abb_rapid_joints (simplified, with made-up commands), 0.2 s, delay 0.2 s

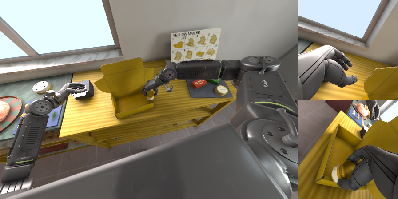R joints 77 55 -99 111 89 -40 -23, 454 -129 126, 0 -1 -100, 29 96 -1, 41, tips 13 13 104, 17 66 105, 3 67 105, -10 60 102, -23 62 92. L joints 12 42 -9 100 75 -40 40, 566 233 188, 22 -85 -47, -97 -25 0, 22, tips 13 -22 105, 18 -57 105, 3 -57 105, -11 -57 102, -23 -59 92. Torso joints 797. Base. Head -17 58. Camera 120 -20 632, 50 -15 -85, -29 -96 0
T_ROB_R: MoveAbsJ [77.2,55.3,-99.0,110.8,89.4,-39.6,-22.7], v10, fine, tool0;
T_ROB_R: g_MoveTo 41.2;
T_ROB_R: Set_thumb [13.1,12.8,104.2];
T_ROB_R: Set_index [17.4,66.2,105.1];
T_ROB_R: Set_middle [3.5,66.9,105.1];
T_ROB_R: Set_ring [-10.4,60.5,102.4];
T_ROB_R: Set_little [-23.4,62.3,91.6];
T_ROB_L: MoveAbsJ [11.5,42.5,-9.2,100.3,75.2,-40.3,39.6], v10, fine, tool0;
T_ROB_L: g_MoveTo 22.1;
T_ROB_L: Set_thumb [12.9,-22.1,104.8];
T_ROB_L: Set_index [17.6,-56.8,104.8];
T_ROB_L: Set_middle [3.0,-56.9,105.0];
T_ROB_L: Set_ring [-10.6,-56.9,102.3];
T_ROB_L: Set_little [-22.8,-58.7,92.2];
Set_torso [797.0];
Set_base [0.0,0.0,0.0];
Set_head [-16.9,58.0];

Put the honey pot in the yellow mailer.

T_ROB_R: MoveAbsJ [76.2,40.2,-95.9,100.8,100.8,-47.3,-42.2], v400, fine, tool0;
T_ROB_R: g_MoveTo 26.4;
T_ROB_R: Set_thumb [13.6,25.0,102.2];
T_ROB_R: Set_index [17.7,59.1,104.3];
T_ROB_R: Set_middle [3.1,61.7,104.1];
T_ROB_R: Set_ring [-10.4,60.2,102.3];
T_ROB_R: Set_little [-23.4,62.1,91.6];
T_ROB_L: MoveAbsJ [11.5,42.6,-9.1,100.3,75.3,-40.3,39.7], v10, fine, tool0;
T_ROB_L: Set_thumb [13.0,-22.2,104.9];
T_ROB_L: Set_index [17.6,-57.3,105.1];
T_ROB_L: Set_ring [-10.6,-57.4,102.6];
T_ROB_L: Set_little [-22.8,-58.9,92.2];
Set_base [0.0,-0.1,0.0];
Set_head [-17.1,57.9];
